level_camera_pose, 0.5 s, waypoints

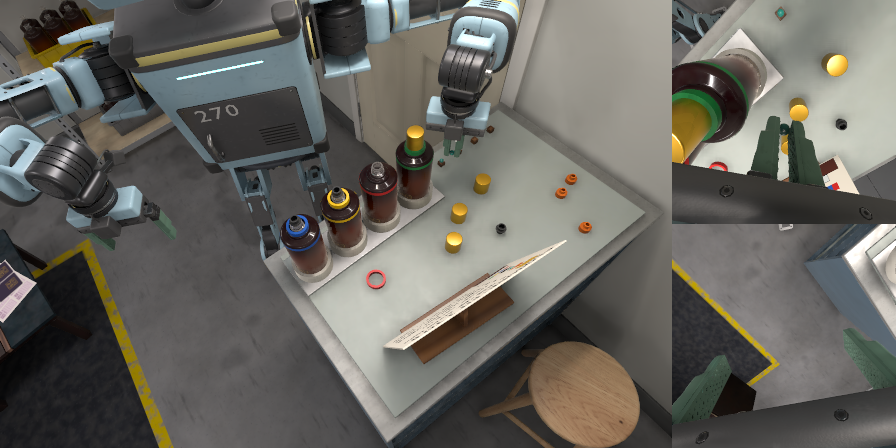R -457 622 377, 0 100 0, 99 0 13, 110. L 153 703 589, 1 100 0, 95 -1 -31, 10. Base. Camera 910, -12 85 51, 99 14 0
R386656344500600500599500513110 L538676397501600500595499469010 B500500500

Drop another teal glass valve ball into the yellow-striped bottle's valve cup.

L498665376500600500595500469009
